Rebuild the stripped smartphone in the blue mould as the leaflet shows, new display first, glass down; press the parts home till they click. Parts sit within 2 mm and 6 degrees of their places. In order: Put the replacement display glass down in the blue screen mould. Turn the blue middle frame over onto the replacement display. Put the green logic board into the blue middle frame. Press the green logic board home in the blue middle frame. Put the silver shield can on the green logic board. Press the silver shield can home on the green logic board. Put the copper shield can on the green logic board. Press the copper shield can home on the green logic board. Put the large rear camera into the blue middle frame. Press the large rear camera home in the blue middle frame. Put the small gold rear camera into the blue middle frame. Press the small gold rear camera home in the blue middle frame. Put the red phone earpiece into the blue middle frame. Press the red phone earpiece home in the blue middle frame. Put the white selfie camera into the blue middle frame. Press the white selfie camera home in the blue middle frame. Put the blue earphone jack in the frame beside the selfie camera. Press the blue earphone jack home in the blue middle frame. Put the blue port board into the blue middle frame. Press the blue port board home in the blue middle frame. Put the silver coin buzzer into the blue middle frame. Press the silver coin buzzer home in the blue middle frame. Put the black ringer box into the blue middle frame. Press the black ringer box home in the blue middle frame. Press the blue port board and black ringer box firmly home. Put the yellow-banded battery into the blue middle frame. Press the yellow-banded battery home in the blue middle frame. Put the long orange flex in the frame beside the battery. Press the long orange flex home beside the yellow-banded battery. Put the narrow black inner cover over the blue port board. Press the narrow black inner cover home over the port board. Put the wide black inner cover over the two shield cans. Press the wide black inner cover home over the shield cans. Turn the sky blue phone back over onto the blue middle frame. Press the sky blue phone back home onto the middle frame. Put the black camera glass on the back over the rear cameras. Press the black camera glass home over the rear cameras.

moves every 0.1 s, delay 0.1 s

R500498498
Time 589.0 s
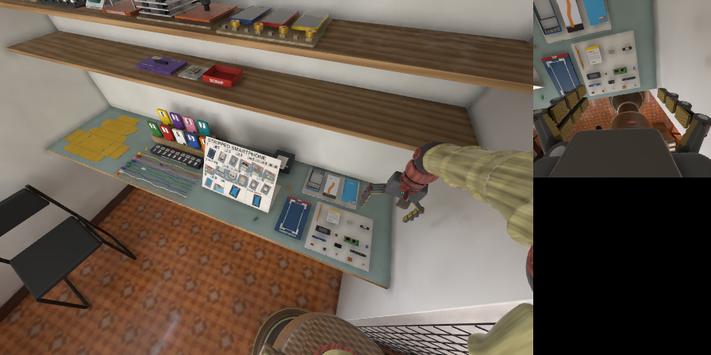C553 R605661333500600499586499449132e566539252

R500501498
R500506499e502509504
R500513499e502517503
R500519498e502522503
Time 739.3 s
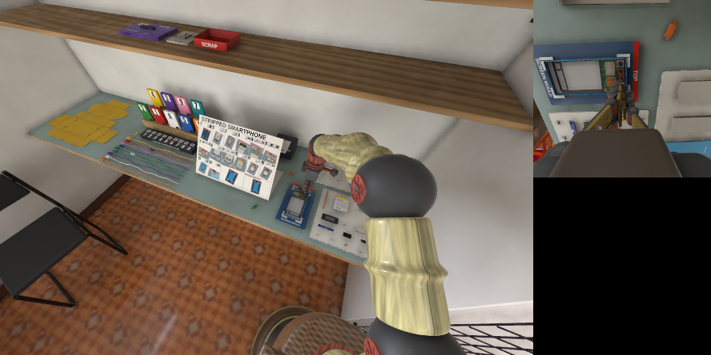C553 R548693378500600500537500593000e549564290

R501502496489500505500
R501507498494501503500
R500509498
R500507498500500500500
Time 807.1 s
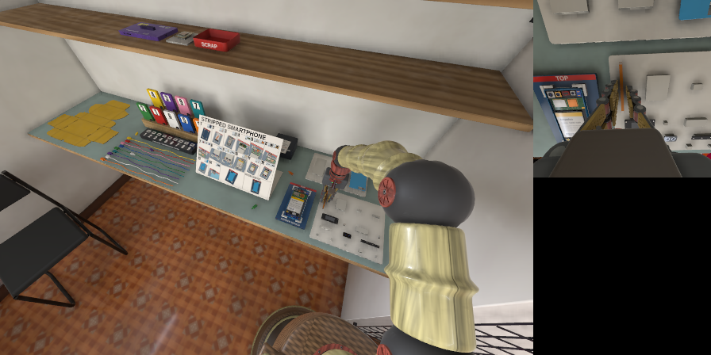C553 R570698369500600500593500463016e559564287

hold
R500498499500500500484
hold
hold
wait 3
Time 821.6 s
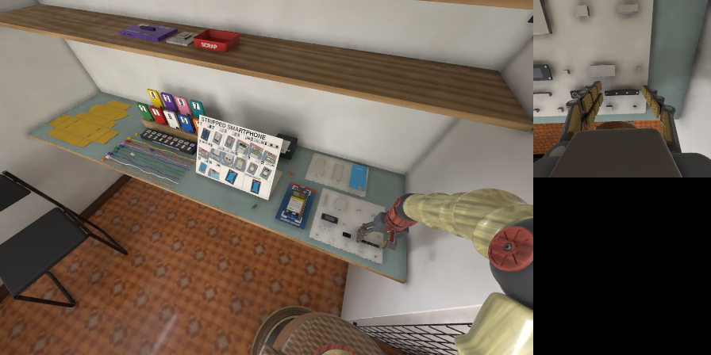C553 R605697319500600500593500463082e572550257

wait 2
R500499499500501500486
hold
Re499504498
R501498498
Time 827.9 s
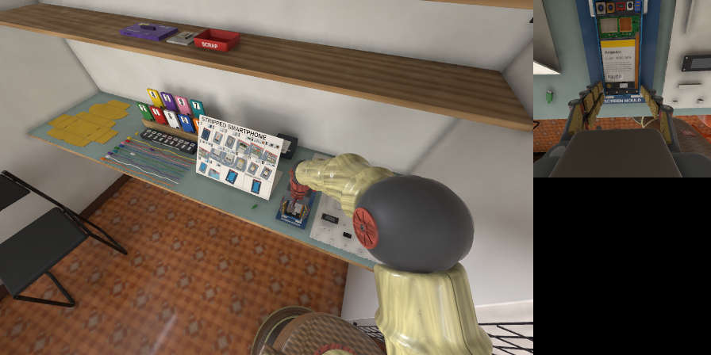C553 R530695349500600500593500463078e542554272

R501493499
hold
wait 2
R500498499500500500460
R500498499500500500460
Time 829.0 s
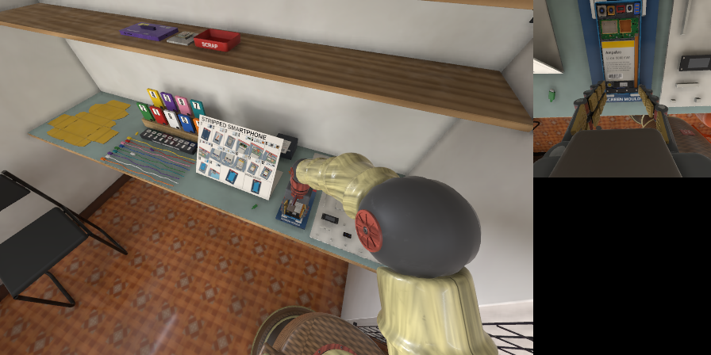C553 R530693349500600500593500463063e542553271

R501498499500500500460
R501498499500500500460
R500498499500500500463
hold
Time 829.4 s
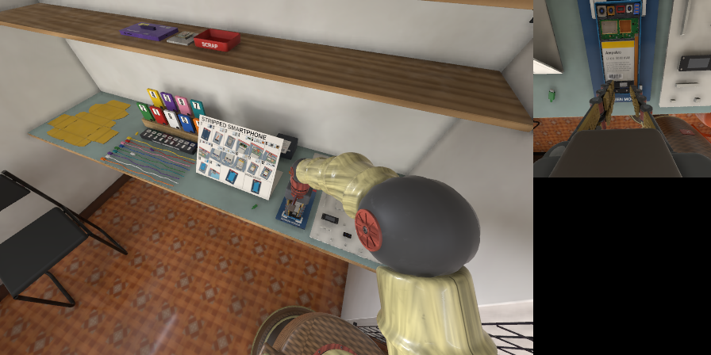C553 R530693349500600500593500463028e542553271

hold
hold
hold
R503499500
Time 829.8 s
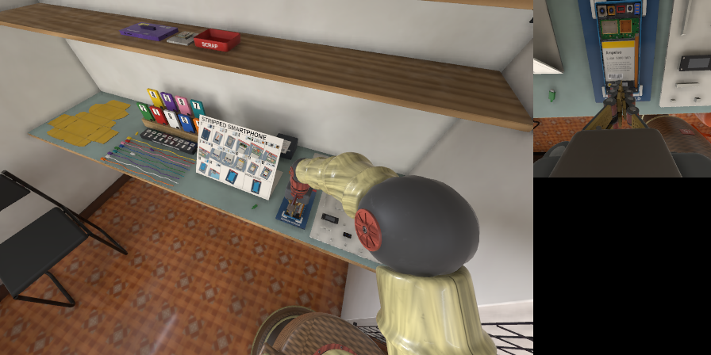C553 R530693349500600500593500463000e542553271

R507499503
R508501504
R504505501
R501509499
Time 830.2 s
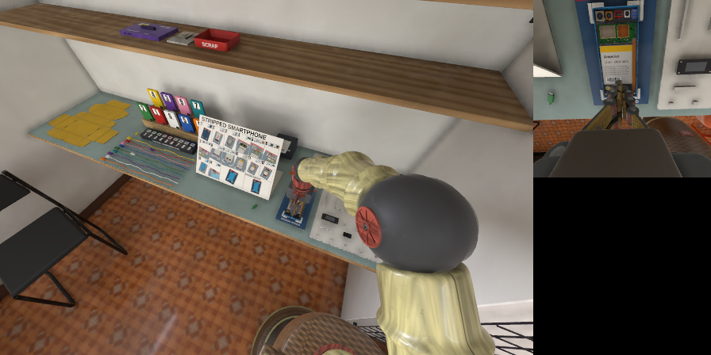C553 R532693350500600500593500463000e543554273

R500508499
R500508499
R500511499
R500515499
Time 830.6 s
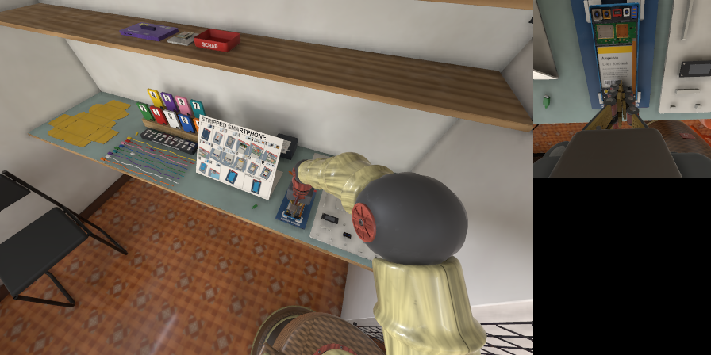C553 R532696351500600500593500463000e542556275

R500519499
R500521498
hold
hold
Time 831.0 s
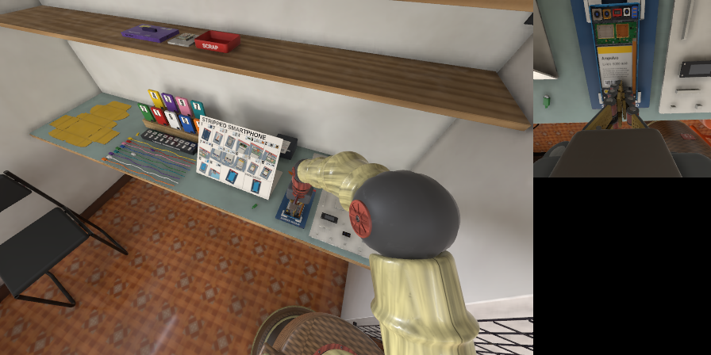C552 R532697353500600499593500463000e542557279

R500507498
R500495498
R501487498
R503482497502500500540
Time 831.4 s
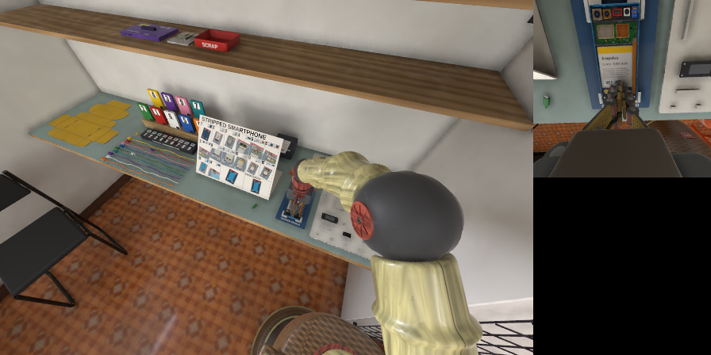C553 R532696351500600499593500463000e542556275

R510481494501500500540
R519484494500500500540
R531490494500500500540
R540494493500500500540
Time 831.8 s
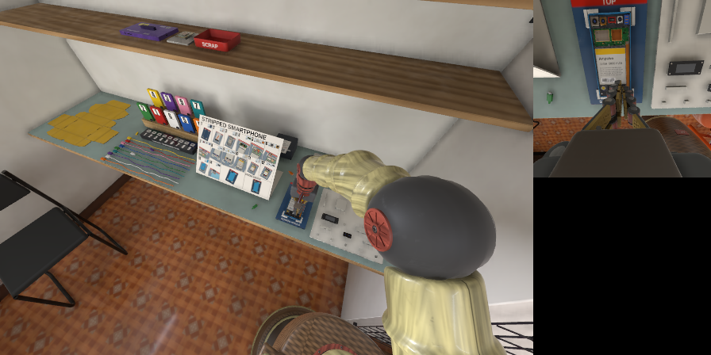C553 R537690350500600500593500463004e545552270

R544496492500500500540
R545497492500500499540
R543498491500500499540
R540499492500500499540
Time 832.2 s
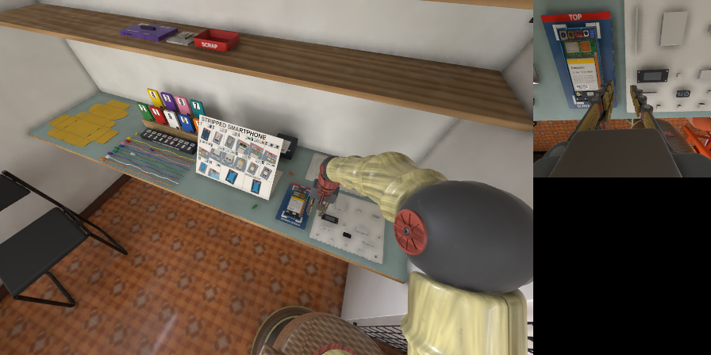C553 R555688347499600500593501463038e552550267

R532500494500500499535
R523501495
R512503497
R504504498
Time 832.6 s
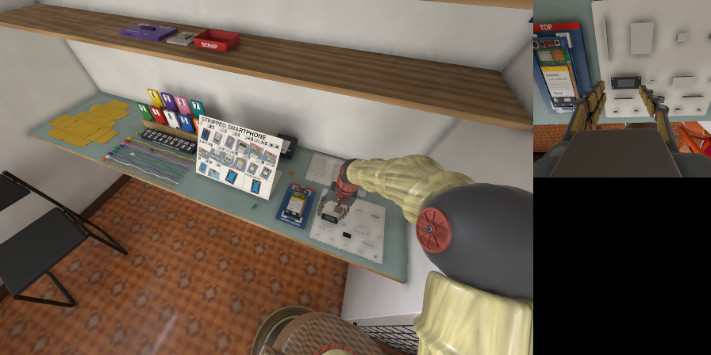C553 R568689345499600500593501463074e557550266

R500503499
R500501499
R500500499
hold
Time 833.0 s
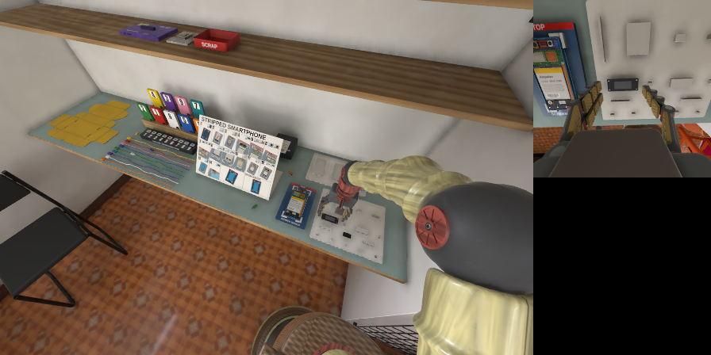C553 R570691344500600500593500463082e558551267

hold
hold
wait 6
R502505499
R502511499
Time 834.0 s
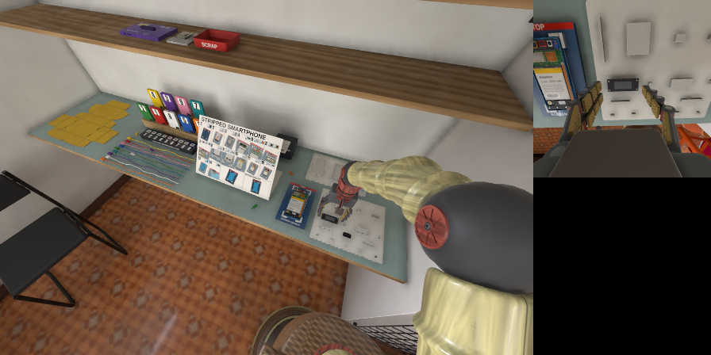C553 R569691345500600500593500463082e558551267

R502512499
R501508499
R501506498
R500503498
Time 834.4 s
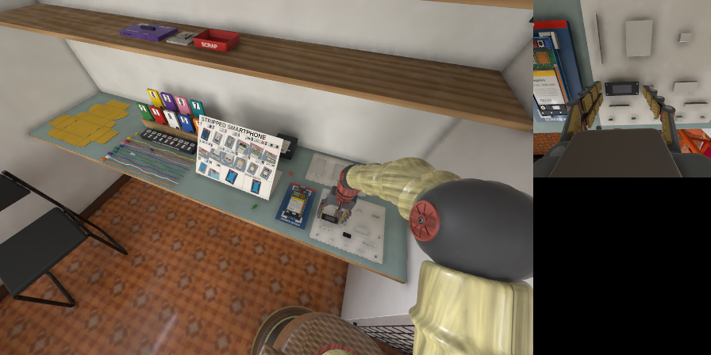C553 R570696345500600500593500463082e558553270

R500501499
R500500499
hold
hold
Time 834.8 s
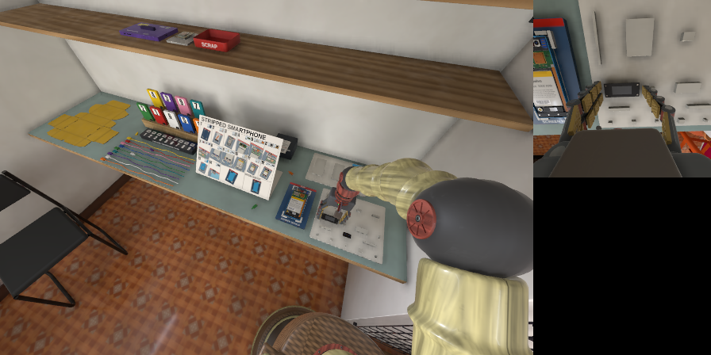C553 R570698345500600500593500463082e558554271

hold
R500498499500501500486
Re500504499
hold
hold
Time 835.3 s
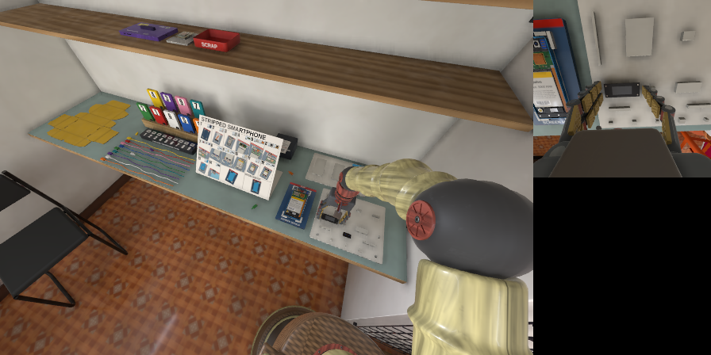C553 R570698345500600500593500462082e558554271

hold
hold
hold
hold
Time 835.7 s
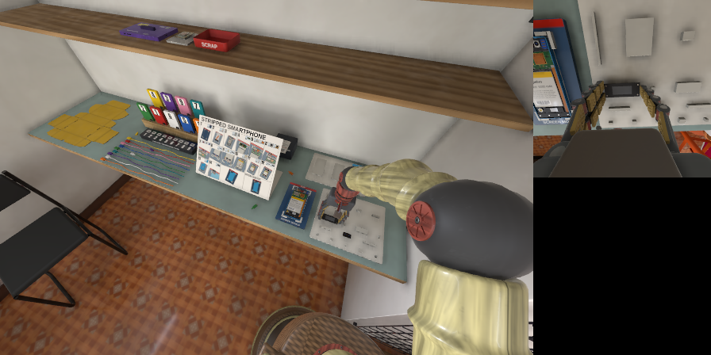C553 R570698345500600500593500462071e558554271

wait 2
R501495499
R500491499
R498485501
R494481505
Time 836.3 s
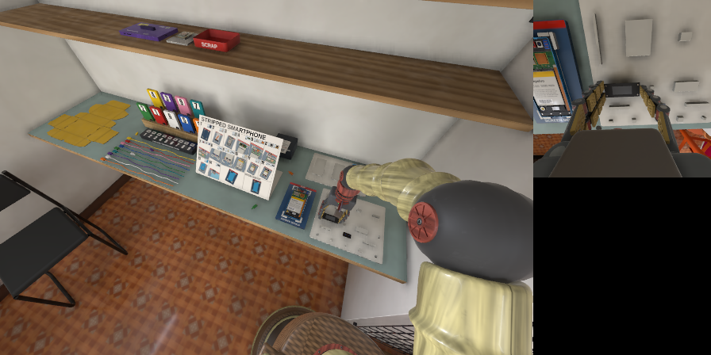C553 R570696345500600500593500462071e558554270

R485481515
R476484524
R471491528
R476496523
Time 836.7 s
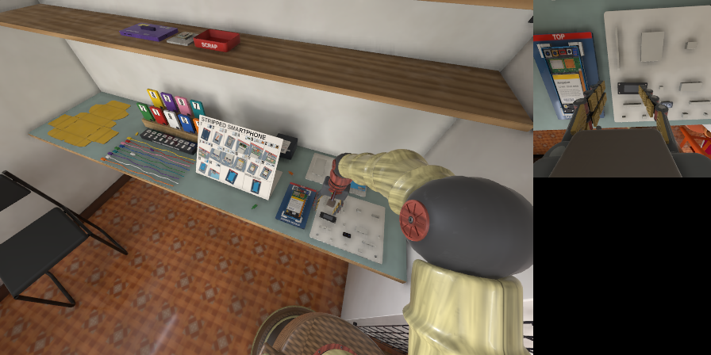C553 R562689353501600500593499462068e555553271

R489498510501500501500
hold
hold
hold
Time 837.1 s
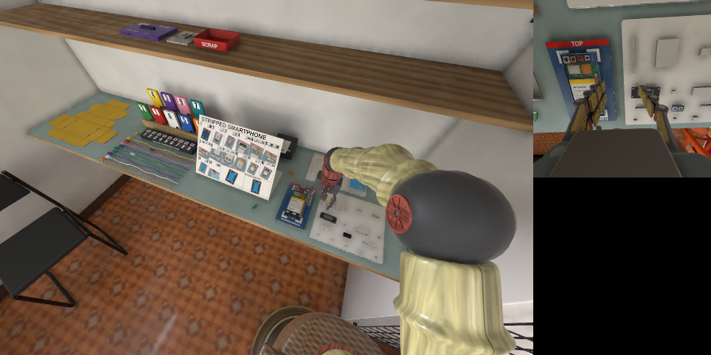C553 R558688357500600500593500462068e553554274

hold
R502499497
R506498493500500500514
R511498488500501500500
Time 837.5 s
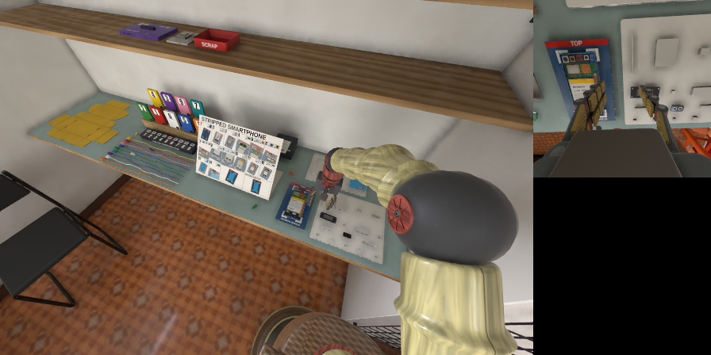C553 R558689356500600500593500462068e553554274

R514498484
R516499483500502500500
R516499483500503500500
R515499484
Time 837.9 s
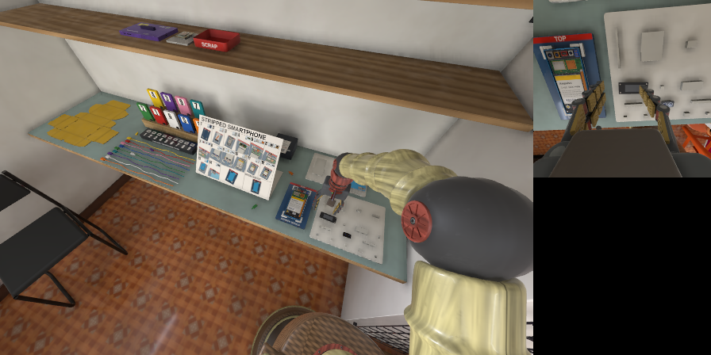C553 R564689350500600500592500460074e555552270

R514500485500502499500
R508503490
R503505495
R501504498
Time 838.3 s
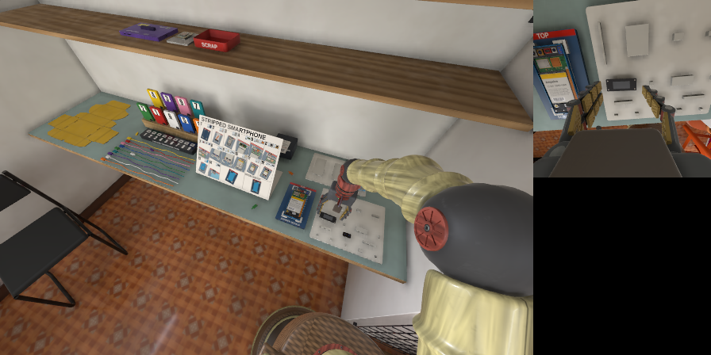C553 R569690346500600500591500458082e557551267

R501502499
hold
R500498499
hold
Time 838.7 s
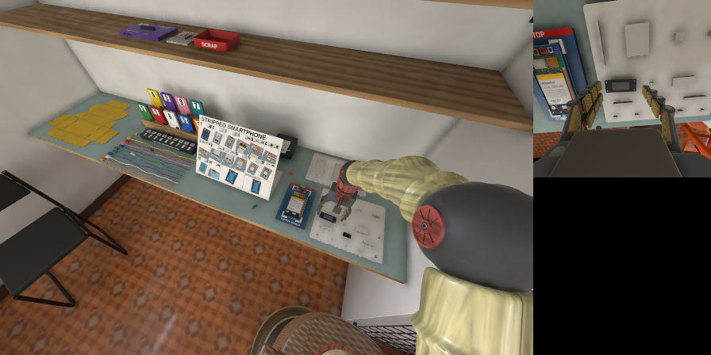C553 R569691346500600500591500458082e557552268

hold
hold
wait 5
R499505499
R499511499500499501500
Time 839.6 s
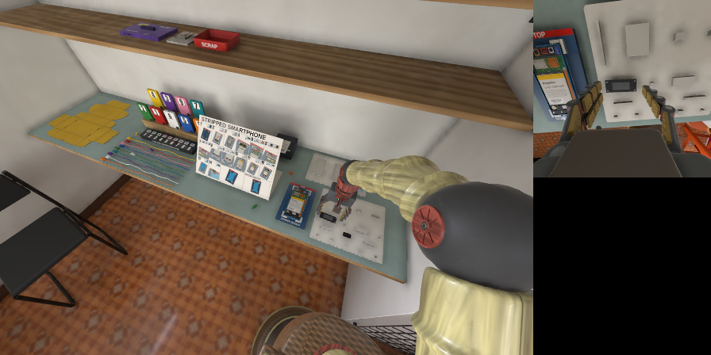C553 R569691346500600500591500458082e557552268

R499512499
R500508499
R500504498
R500502498
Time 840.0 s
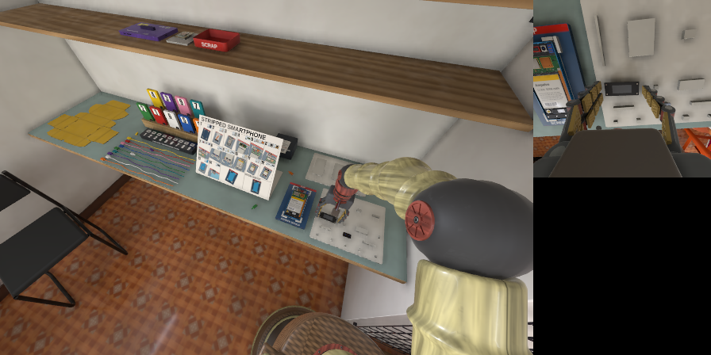C553 R568697346500600500591500459082e558554271

R500501499
hold
R500499499
hold
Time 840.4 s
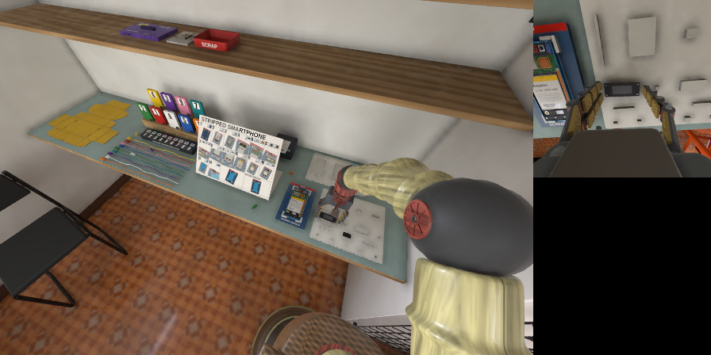C553 R568698346500600500591500459082e558555271

hold
hold
R501498499500500500486
hold
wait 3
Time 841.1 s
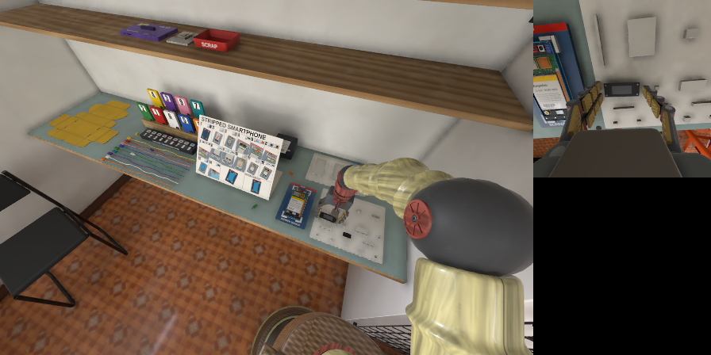C553 R568698346500600500591500459082e558555271

hold
hold
hold
hold
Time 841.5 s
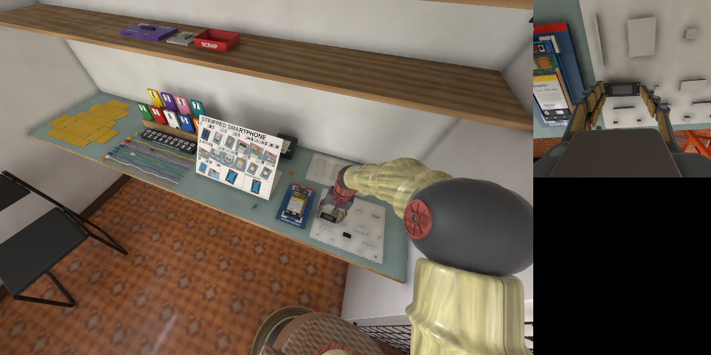C553 R568698346500600500591500459071e558555271

hold
R500495498
R500491499
R497485502
R493481505
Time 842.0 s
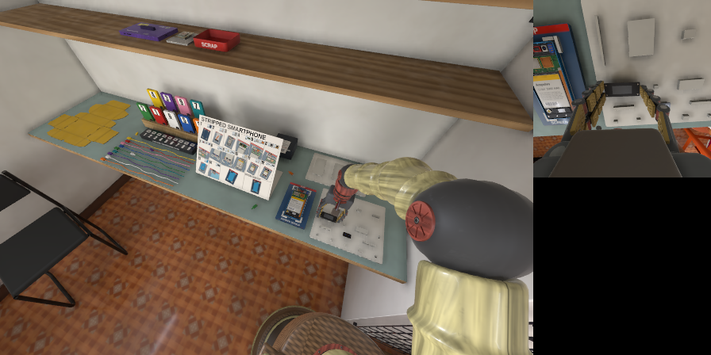C553 R568695346500600500591500459071e558554271

R486482514500499500500
R478486522
R473491526500499500500
R473494527500498500500
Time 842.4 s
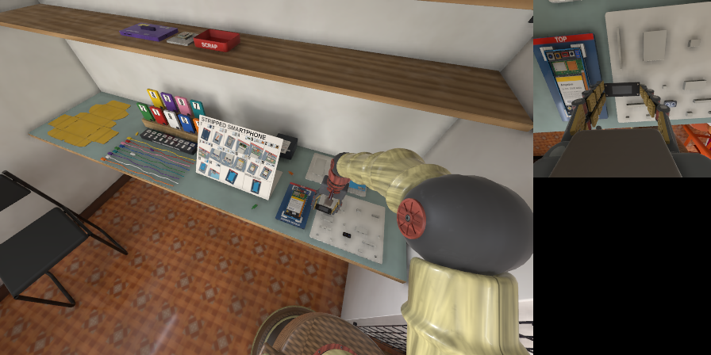C553 R561689354500600500591500459071e555553272

R473497526
R473498526501499501500
R473500526
R474500526501499501500
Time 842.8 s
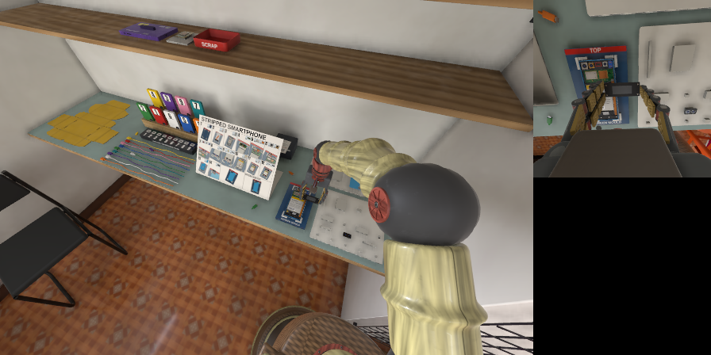C553 R549689365500600499592499461071e550557279

R479502521
R485504514501499501500
R493504506
R498504501
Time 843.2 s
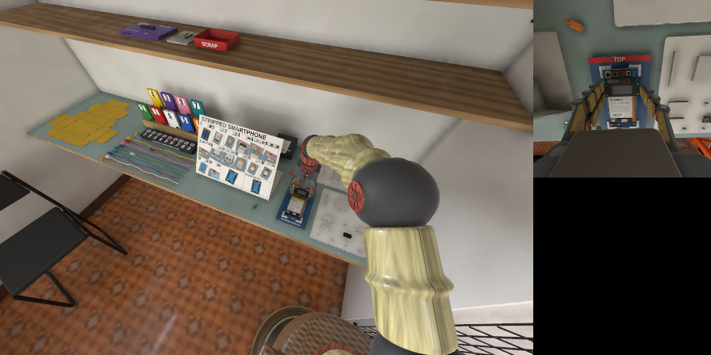C553 R541691374500600500593500463071e546562286

R500503498
R501502498
hold
hold
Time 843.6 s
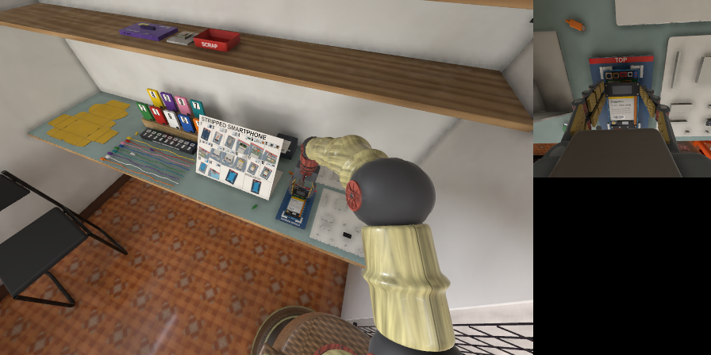C553 R540693374499600500593501463071e546563287

R500498499
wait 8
R500501499
R500504499
R501504499
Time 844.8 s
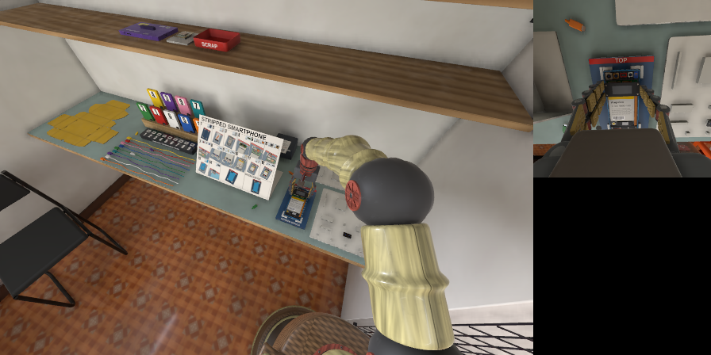C553 R540693374499600500593501463071e546563287

R501503499
R500501498
R500501498
hold
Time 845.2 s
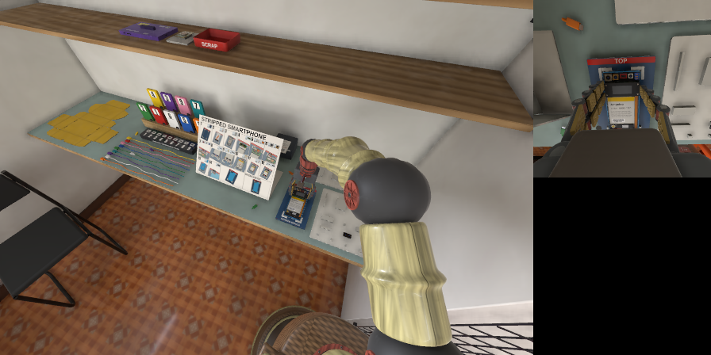C553 R540695374499600500593501463071e546564288

hold
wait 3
R500498499500500499510
R500498499500500499507
R500499498500500500500
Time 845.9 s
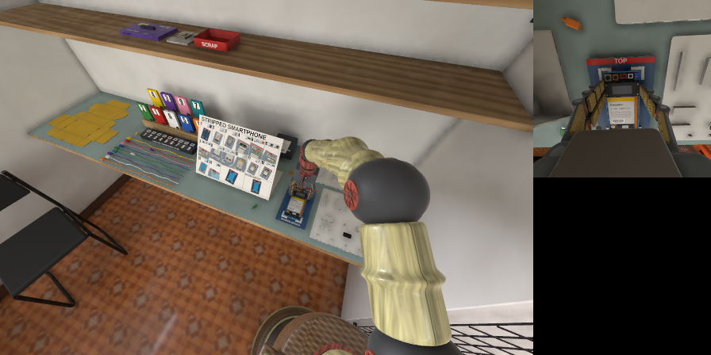C553 R540695374500600500593500463071e546564288

hold
R501498499
hold
hold
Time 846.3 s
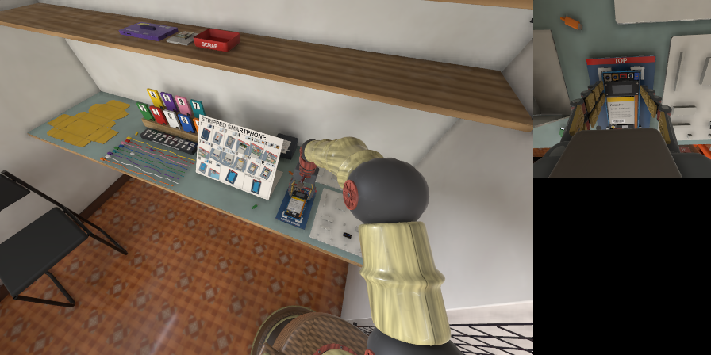C553 R540696374500600500593500463078e546565289

hold
R500497498
R500495498
R500493499
R500492499
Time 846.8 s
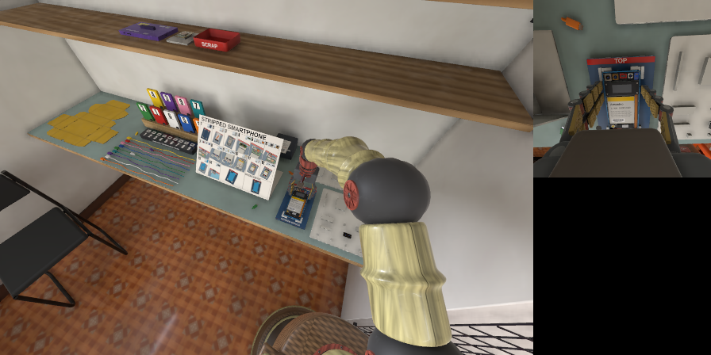C553 R540695374500600500593500463078e546564288

R500493499
hold
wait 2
R501498499500500500460
R501498498500500500460
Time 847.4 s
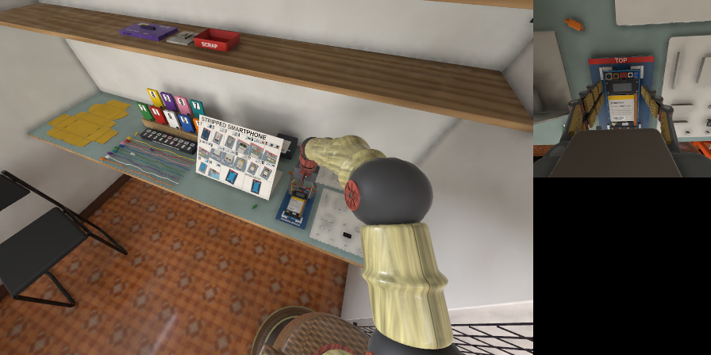C553 R540693374500600500593500463078e546563288

R500498498500500500460
hold
R500498499500500500460
R501498499500500500460
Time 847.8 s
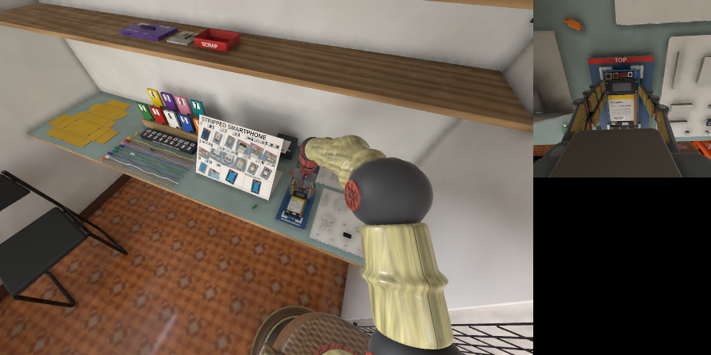C553 R540693374500600500593500463065e546563288

R501498499500500500460
R500498499501500500460
R500498499501500500461
hold
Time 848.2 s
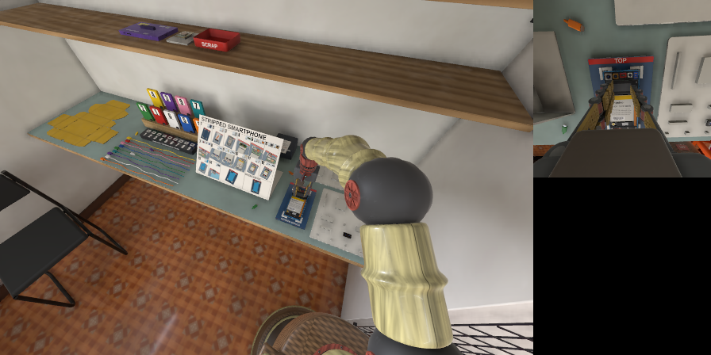C553 R540693374500600500593500463030e546563287

hold
hold
hold
hold
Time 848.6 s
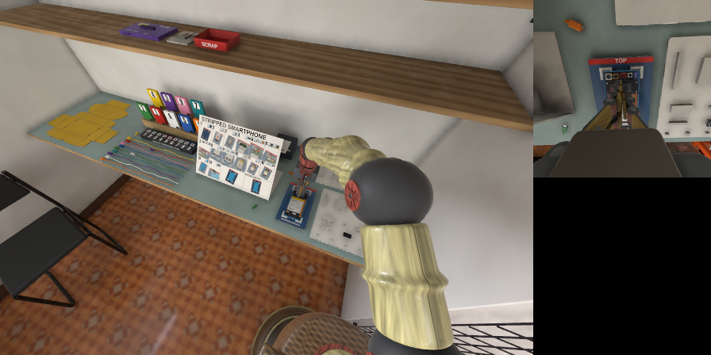C553 R541693374500600500593500463000e546563287

hold
hold
R500501498
R500506498
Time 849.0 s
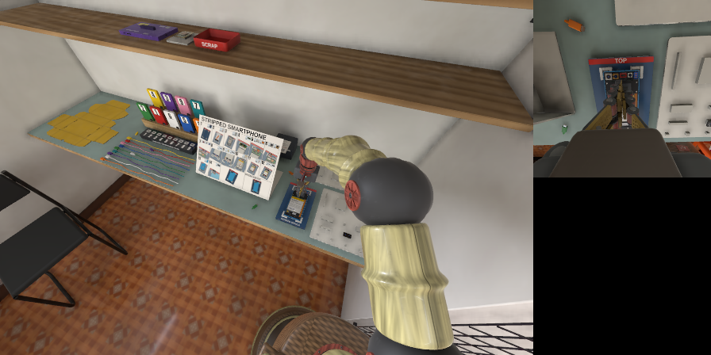C553 R541693374500600500593500463000e546563287

R500509499
R500508499
R501508499
R501512498
